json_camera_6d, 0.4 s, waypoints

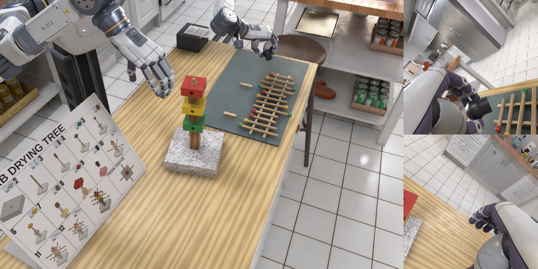R -119 -122 834, -1 71 71, 91 30 -29, 80, tips 15 -1 124, 21 95 125, 4 94 125, -12 95 122, -28 94 107. L 241 -306 1326, 36 50 79, -91 37 18, 24, tips 15 -25 124, 25 -65 126, 6 -64 125, -10 -42 56, -22 -42 51. Base. Camera 882, 1 -71 -70
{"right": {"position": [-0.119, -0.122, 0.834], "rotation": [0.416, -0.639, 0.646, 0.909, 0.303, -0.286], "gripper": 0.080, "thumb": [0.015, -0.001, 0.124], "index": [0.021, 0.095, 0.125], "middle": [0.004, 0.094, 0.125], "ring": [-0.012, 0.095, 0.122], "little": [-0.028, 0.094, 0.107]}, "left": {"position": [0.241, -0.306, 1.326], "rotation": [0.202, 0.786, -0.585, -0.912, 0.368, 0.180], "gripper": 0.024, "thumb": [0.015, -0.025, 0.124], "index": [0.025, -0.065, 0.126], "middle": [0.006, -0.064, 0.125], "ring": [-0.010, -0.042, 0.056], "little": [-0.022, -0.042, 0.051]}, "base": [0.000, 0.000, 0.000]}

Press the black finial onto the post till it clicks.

{"right": {"position": [-0.120, -0.121, 0.834], "rotation": [0.417, -0.640, 0.646, 0.909, 0.303, -0.286], "gripper": 0.081, "thumb": [0.016, -0.001, 0.124], "index": [0.021, 0.095, 0.125], "middle": [0.004, 0.094, 0.125], "ring": [-0.012, 0.094, 0.122], "little": [-0.028, 0.095, 0.107]}, "left": {"position": [0.190, -0.286, 1.245], "rotation": [0.030, 0.916, -0.399, -0.888, 0.208, 0.411], "gripper": 0.009, "thumb": [0.018, -0.048, 0.118], "index": [0.022, -0.051, 0.122], "middle": [0.006, -0.056, 0.122], "ring": [-0.011, -0.042, 0.056], "little": [-0.021, -0.041, 0.052]}, "base": [0.000, 0.000, 0.000]}
